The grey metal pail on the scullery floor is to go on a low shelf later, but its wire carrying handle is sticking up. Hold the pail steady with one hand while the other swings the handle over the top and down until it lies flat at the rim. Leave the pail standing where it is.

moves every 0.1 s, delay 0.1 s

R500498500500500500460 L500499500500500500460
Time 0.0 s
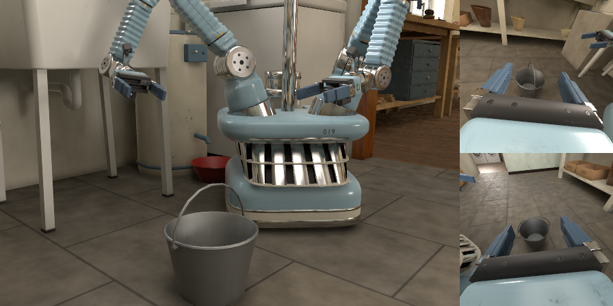C512 R445521537556528422422486439094e450437602 L553521523416519449448501586094e621434569

R503501497502502499460 L497503497501500499460
R508505492505505497460 L493509491503499498460
R514510486508508495460 L488517483505498497464
R518513481511510494471 L484522475506497496500
R520515479513512493500 L481526472507497494500
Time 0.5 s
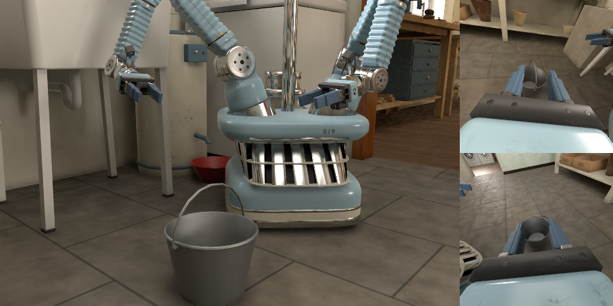C512 R449525532551532420416497446034e451436601 L548527517418525449447498585040e617437564

R521515478514513493500 L480526471507497494500
R522515479514513493500 L480526471508497494500
R522514479514513493500 L480525471508497494500
R522515479514513493500 L480525470508496494500
R522515479513513493500 L480525470507496494500
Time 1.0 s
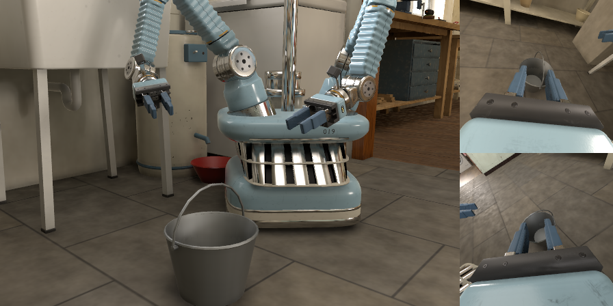C512 R460533521538546419407519467034e455434597 L538541502423540450442492581040e606444556

R523515480513513493500 L480525470508496494500
R524514482513512493500 L481525471508497494500
R524514483514512492500 L481525471507497494500
R524515483514513492500 L481525471507497494500
R525515484513513493500 L480525472507496494500
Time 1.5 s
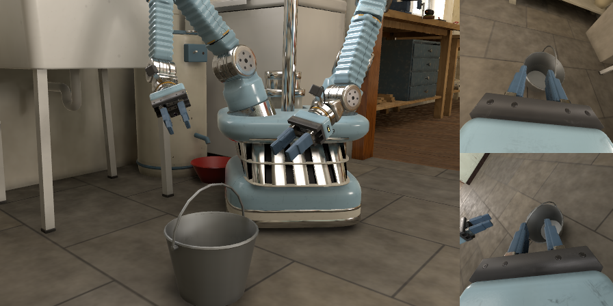C512 R471542511528559424407536494034e457435591 L528554488430553452438488577040e597455548

R526515485513513493500 L481526471508496494500
R526515486513512493500 L480526473508497494500
R527515486514512493500 L481527473508497494500
R527516488514512493500 L481529475507497495500
R527517489514513493500 L482531475507497495500
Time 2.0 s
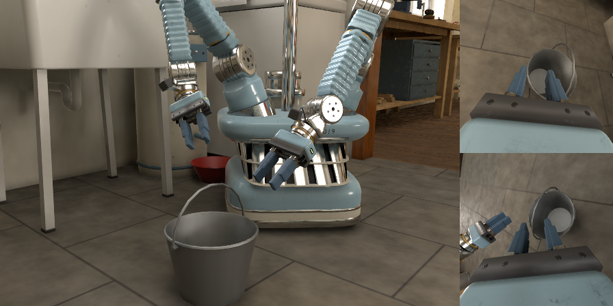C512 R484550504521573435414546522034e461437579 L517568475439566457433484572040e594472540

R524518490513513493500e524505469 L484530478506496495500
R521517491511511494500e525505471 L488527481506496495500
R515514493509509495500e520506476 L490523489505498496500
R510512495507507496500e513506482 L495521493504498497500
R506507497505504498500 L497512497
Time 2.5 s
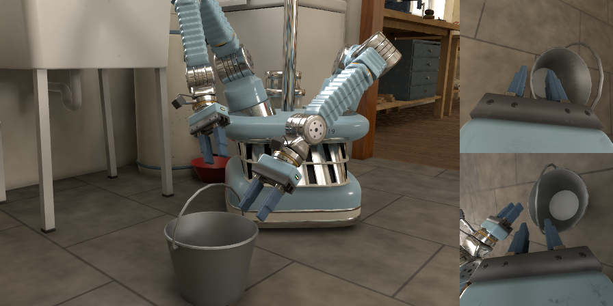C512 R493559500519582445425548545034e471439567 L511582467446575462428483567040e595498535

R502502498502502499500 L498505499
L500499500500500500500
L500498500
R501498501
hold
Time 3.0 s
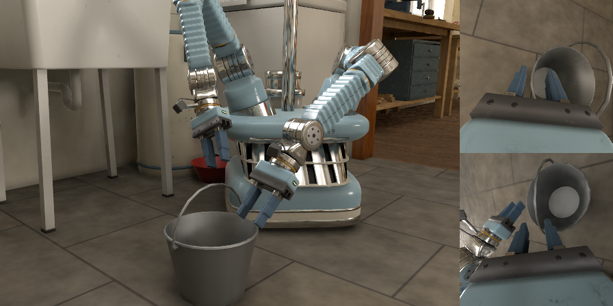C512 R494560499519582446426548547034e472440566 L511584467446575462428483567040e595500535

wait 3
R500498500 L500497501
R500497500 L500496501
hold
hold
R500498501
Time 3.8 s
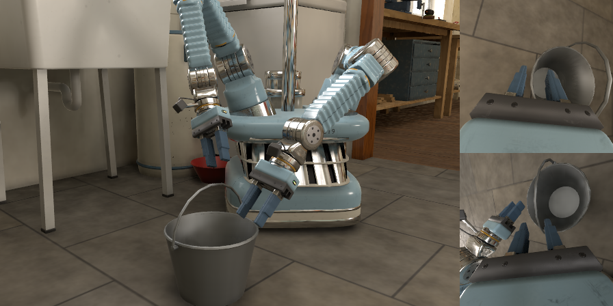C512 R494560499519582446426548547034e472440566 L511583467446575462428483567040e595499535

hold
R500499500 L500499500
R501503497 L498506500
R502508494 L496515500
R503512492e509510484 L493524501
R504513490e512511481 L492527500500499500500
R504514489e513512481 L492525500
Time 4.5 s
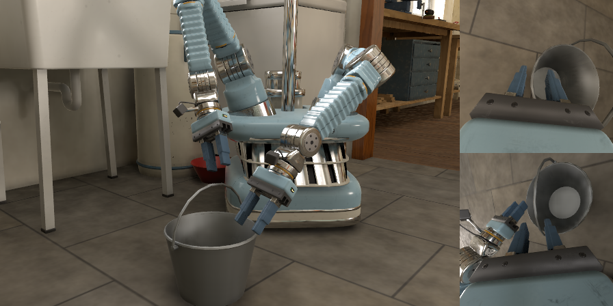C512 R494564497519582447426548547034e474443561 L509591467447576462428483567040e591507536

R504515489e512513481 L494522500
R504514491e511513483 L496516500
R503510492 L498510500499500500467
R502507495 L499504500
R501504496
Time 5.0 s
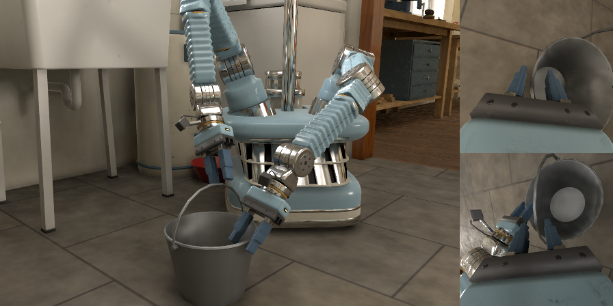C512 R496571492519582447426548547034e478448554 L506600466447576462427483567029e588515537

L500498500500500500500
Re506501497
hold
R501499500500500501472 L500497500500500500497
hold
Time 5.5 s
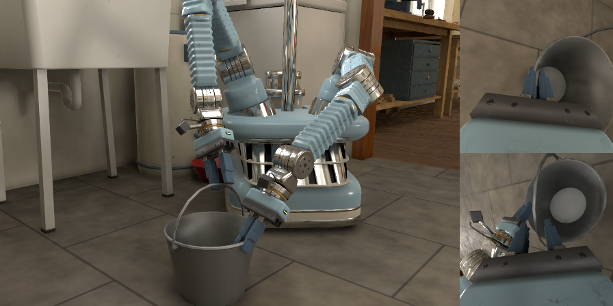C512 R496572491519582446426548547034e480449552 L506600466447576462427483567008e587516537

hold
hold
hold
hold
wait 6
R497497504497500497500
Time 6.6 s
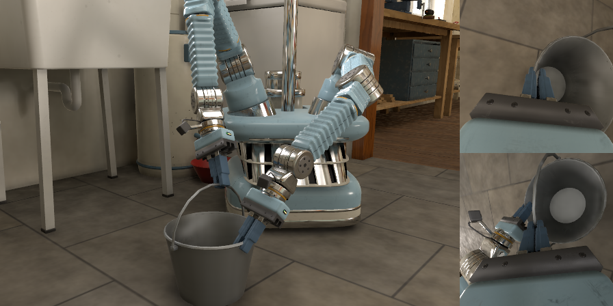C512 R496572491518583447426547548007e481449552 L506600466447576462428483567008e587516537

R493498507494500493500
R488500512491501490500
R485501514489502488500
R483504516487502486500
R482507516487502485500
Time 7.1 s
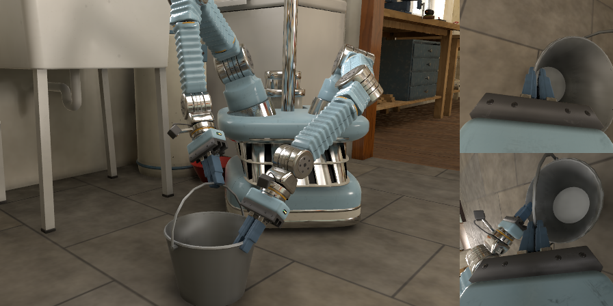C512 R491573496528572436434563542006e466454555 L506600466447576462427483567008e587516537

R481510517487503484500
R482513517487503484500
R483517516487503483500
R483520515488503483500
R485523514489503483500
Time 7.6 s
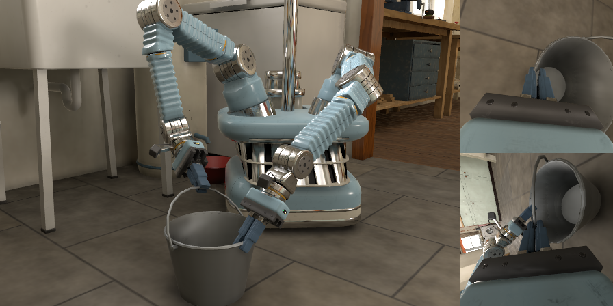C512 R483579504541546421457586528006e447475558 L506600466447576462427483567008e587516537

R486527513490503483500 L500497501
R489531511491502482500
R491534508492502482500
R495535505494502483500
R498534503496501485500
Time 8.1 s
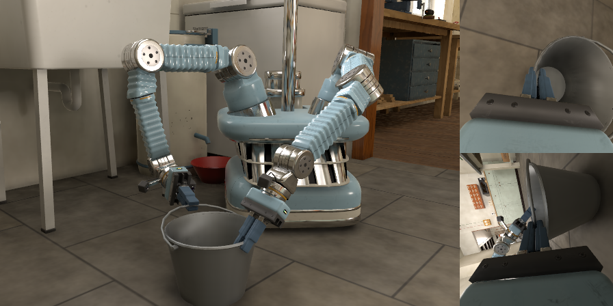C512 R477594509548520415486598515006e437506563 L506600466447576462427483567008e588516537

R501530500499501489500
R503524497502500492500
R503516497502500495500
R502510498502499498500
R501505499
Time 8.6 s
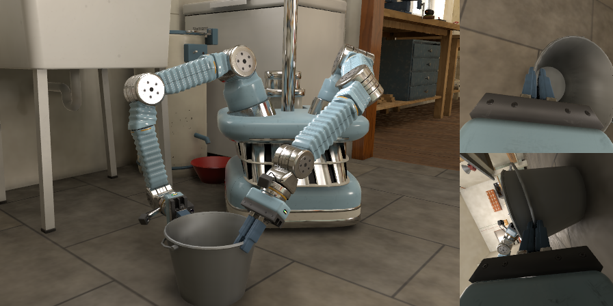C512 R477606509550510414503599514006e438521565 L506600466447576462428483567008e588516537

R501501499501500500500
R500499500
hold
hold
R500498500500500501509 L500498501500500500522
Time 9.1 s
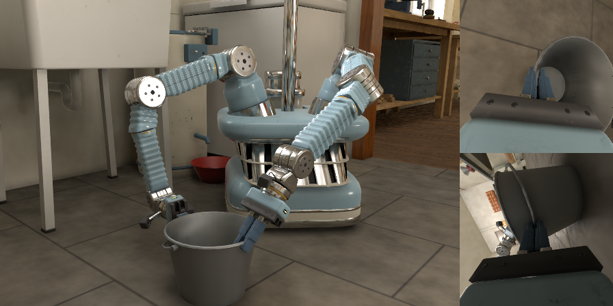C512 R478608509551511415504599515006e439522564 L506600466447576462427483567008e588516537

hold
hold
hold
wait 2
R498497505 L502493500
R493495512 L504485501
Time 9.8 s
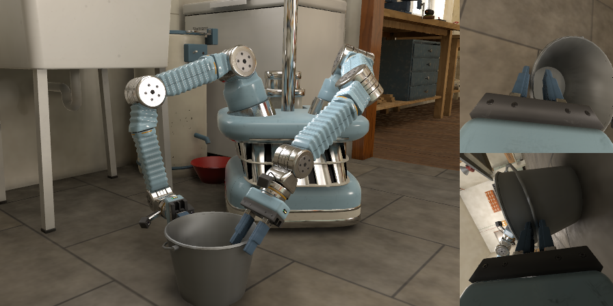C512 R478608509551511415503599515015e439521565 L506600466447576462428483567030e588515537

R488486520500500500540 L509473502500500500540
R485473525500500500540 L512462505500500500540
R486459523500500500540 L516455507500500500540
R489452518500500500539 L518454509500500500530
R493448512 L519455510e518451502
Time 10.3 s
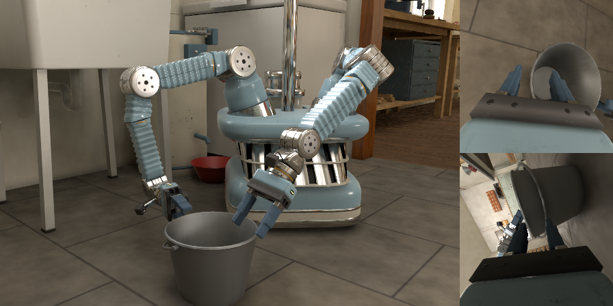C512 R472597518550512414503599515052e432507569 L512585468447576461427483567071e595495535

R495447510 L519455511
R496451509 L517459511
R496459509 L515465509
R497472507e503475502 L510476506
R498485504e502488500 L505487503
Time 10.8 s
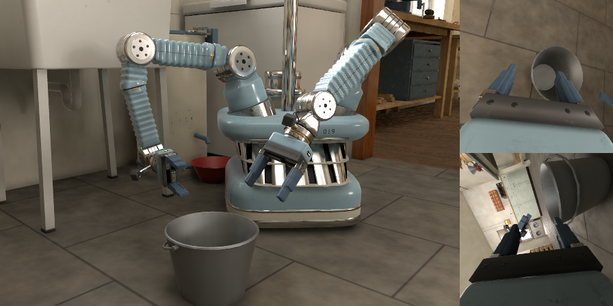C512 R469575523550512414503599516070e431487573 L520566472447575461427483566080e604477538

hold
hold
L500498501
hold
R500498500
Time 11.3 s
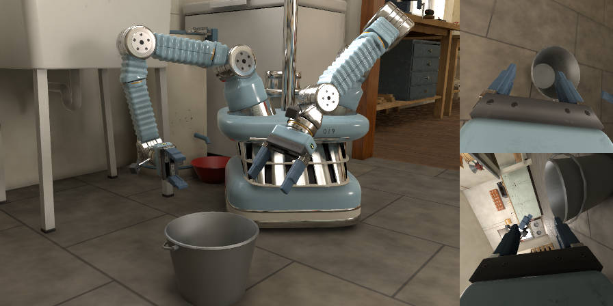C512 R469573524551511415503599515070e432486573 L521565473447576462427483566080e604476538

hold
hold
hold
hold
hold
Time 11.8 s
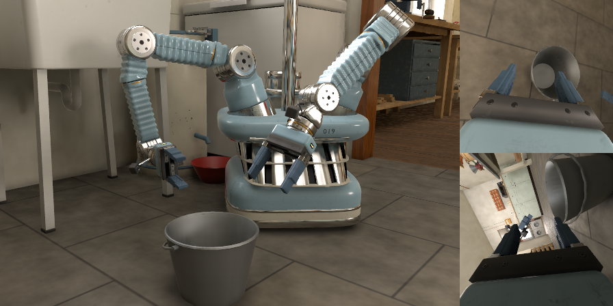C512 R469573524551511415503599515070e432486573 L521564473447576462427483567080e604476538

hold
hold
hold
hold
hold
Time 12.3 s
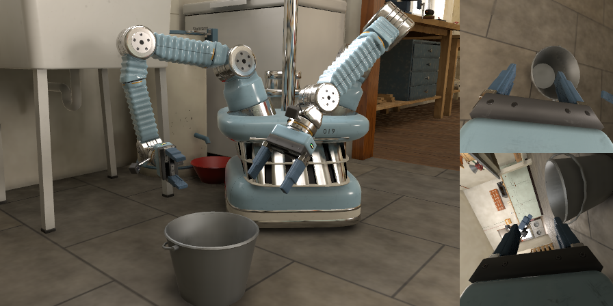C512 R469573524551511415503599515070e432486573 L521564473447576462427483567080e604476538

done
